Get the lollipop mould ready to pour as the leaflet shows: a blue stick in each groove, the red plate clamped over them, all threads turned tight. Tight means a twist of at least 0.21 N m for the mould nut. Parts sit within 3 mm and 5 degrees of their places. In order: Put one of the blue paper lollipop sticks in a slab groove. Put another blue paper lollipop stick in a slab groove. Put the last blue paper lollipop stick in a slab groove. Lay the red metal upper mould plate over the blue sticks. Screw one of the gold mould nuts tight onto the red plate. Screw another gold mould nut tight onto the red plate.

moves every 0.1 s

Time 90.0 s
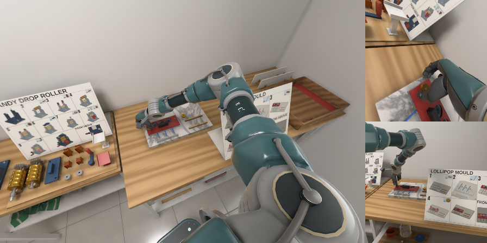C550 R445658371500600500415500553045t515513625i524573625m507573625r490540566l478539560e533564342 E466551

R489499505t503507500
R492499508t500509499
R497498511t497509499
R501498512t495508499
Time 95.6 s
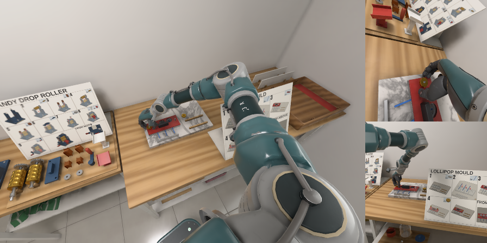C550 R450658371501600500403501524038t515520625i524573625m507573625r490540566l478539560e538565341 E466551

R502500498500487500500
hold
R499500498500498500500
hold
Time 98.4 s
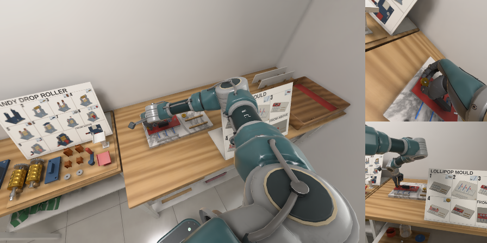C550 R450658371500600499443500582018t511530624i524562625m506564625r490543556l478542551e540573340 E466551

Rt511531487m500484493
hold
hold
hold
R500498499500504500500
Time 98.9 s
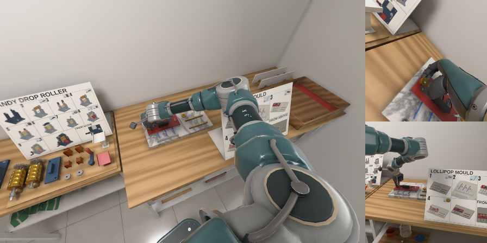C550 R450658371500600499439500579019t513530624i524563625m507564625r490543556l478542551e540573340 E466551

R500498499501508500500
R500498500501510500500t511532487
R500498500500510500500
R500498500500508500500
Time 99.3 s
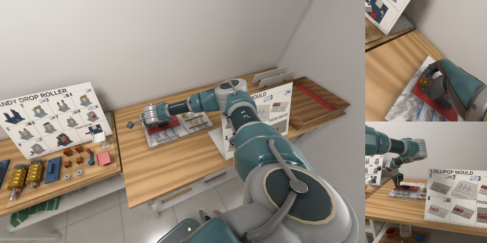C550 R450657371499600499449500586019t513529624i524563625m507564625r490543556l478542551e540574339 E466551

R500499499500500500500
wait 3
Rt512532486
Rt511529489i497487496m498486494
R500499499500500500500t505514496i498494498m499493497
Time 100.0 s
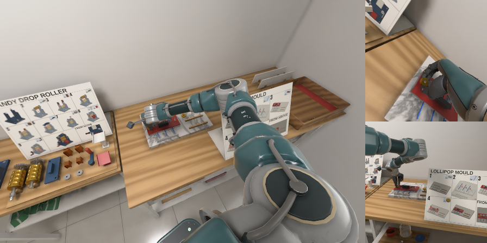C550 R450658371499600499447500585019t514529624i524563625m506564625r490543556l478542551e540575339 E466551

R500499499500499500500t499500500i500500499m501500500
R500499499500498500500t500499500i500501500m501501500
R500499499501498500500t501499500i500502500m501502500
R500500498501498500500t501499500i500502500m500502500
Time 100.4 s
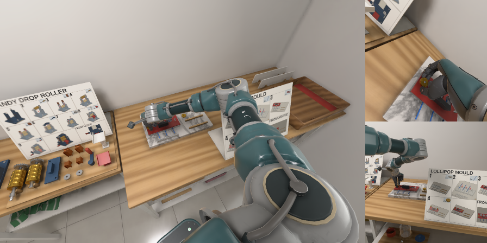C550 R450657372499600500445500583024t513526625i525565625m507566625r490543556l478542551e540574339 E466551

R500500498500497500500t501497500i500504500m500504500
Rt501491499i500509500m500508500r500500503l500498503
R499499498500497500500t501493499i499507500m499506500r500499504l500499503
Rt501496500m499503500r500498507l501498506
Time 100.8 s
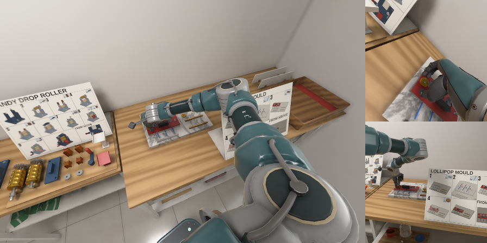C550 R450657371499600500441500581039t514519624i524573625m507573625r490542559l478541553e540574339 E466551

R500499498t501500500r500499504l501500504
Rr500501504l500500503
Rr500500502l500500502
Rr500500502
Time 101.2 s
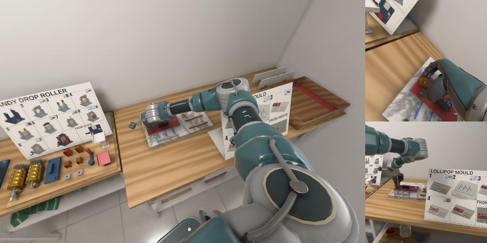C550 R450657371499600499441500581038t515520624i524573625m506573625r490541564l478540558e541574339 E466551

Re494492503
Rr500499501l501500501e491483505
R499498499r500499501e487477506
Rl501499501e484475506
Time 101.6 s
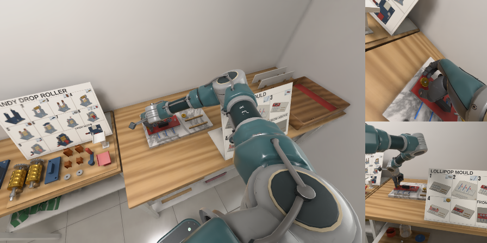C550 R450658371499600500441500581038t515520624i524573625m506573625r490540565l479540559e538568341 E466551

R500498500r500500501e484474505
Re481476504
R500498499e481474502
Re479476501
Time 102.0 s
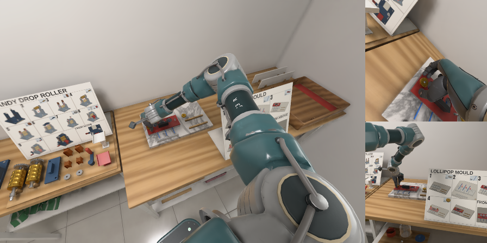C550 R450658371499600499441500581038t515520624i524573625m506573625r490540566l479539560e531558342 E466551

R500498499e477477500
R500499499
hold
hold
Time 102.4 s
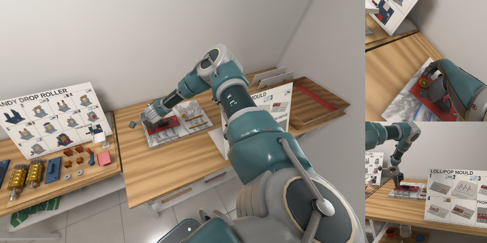C550 R450658372499600499441500581038t515520624i524573625m506573625r490540566l479539560e525552342 E466551

hold
hold
hold
R504491501500502500500
R511482504500505500500e503482500
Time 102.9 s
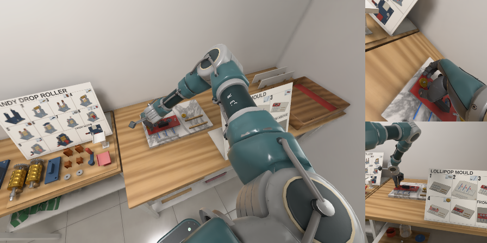C550 R451657372500600499442500581038t515520624i524573625m506573625r490540566l479539560e526551342 E466551

R524478511501511500500e520487501
R535480516501516500500e539501500
R545486521500519500500e549515499
R547491523500520500500
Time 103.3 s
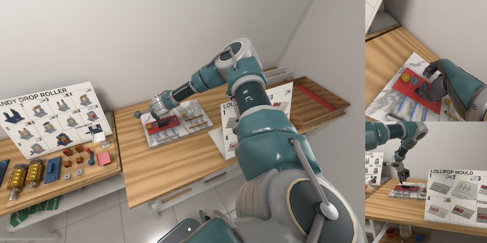C550 R464648379499600500459499591038t515520624i524573625m506573625r490540566l479539560e540549343 E466551

R548495524500521499500
R547500524500521499500
R547504524500521499500
R547507524500520500500e526521493
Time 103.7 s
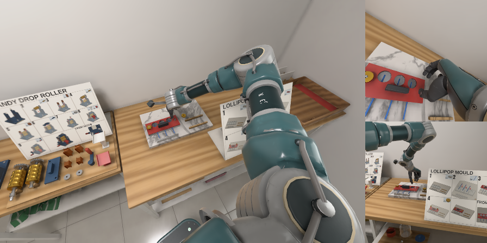C550 R483648390500600500489500599038t515520624i524573625m506573625r490540566l479539560e551552341 E466551

R543513521501518500500e518523495
R538520518501516499500e507518497
R522521511501510499500e495512500
R509519504500505500500
